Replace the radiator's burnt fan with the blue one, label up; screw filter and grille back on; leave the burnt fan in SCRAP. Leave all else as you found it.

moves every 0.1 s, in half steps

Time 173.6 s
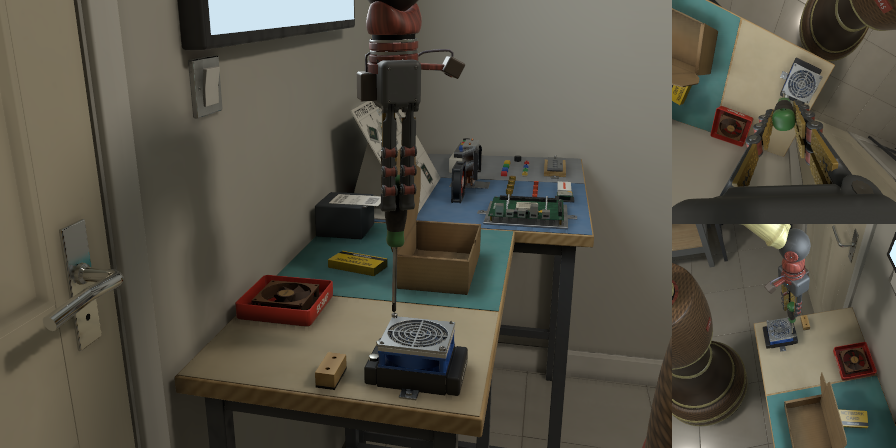C518 R520563478500600500526500403031e588435422

R503498499502388501500
R503498497501386498500
R503498499501386498500
R503496499500386500500
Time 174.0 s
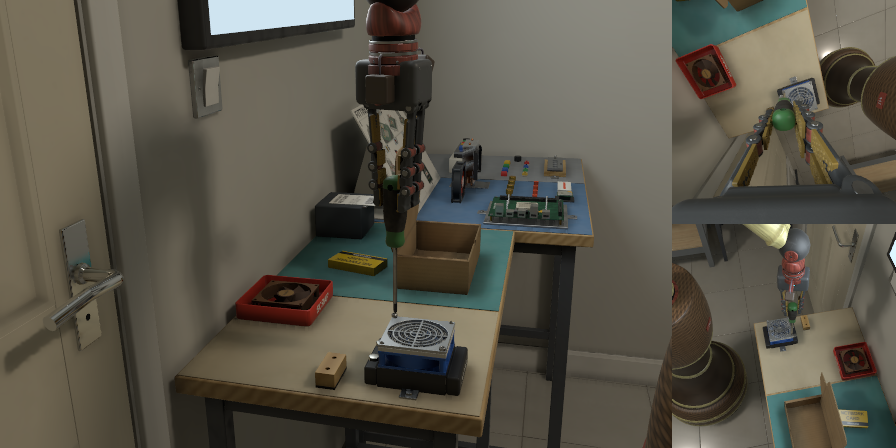C518 R520563477500600500589500454031e588435421

R503496499500386500500
R504496500500386500500
R504498500500386500500
R504498500500394500500
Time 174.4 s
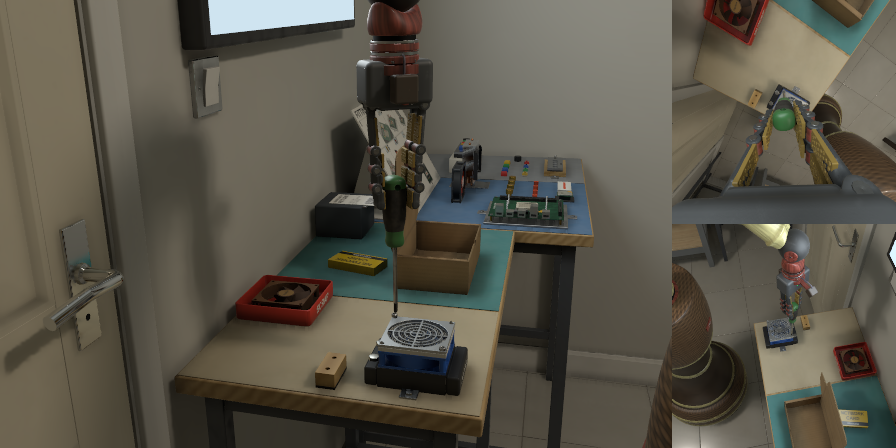C518 R521563477500600500594500535031e588435422

R503506499500434500500
R503512499500484500500
R503512499500542500500
R503512499499588502500
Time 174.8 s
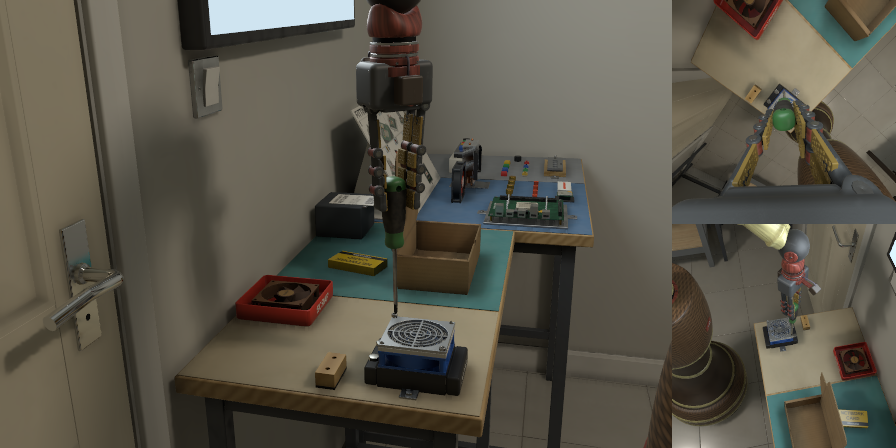C518 R521564477500600500594500533031e587436422

R503512499499610502500
R501512498499616502500
R501512498500616500500
R503512499499616502500
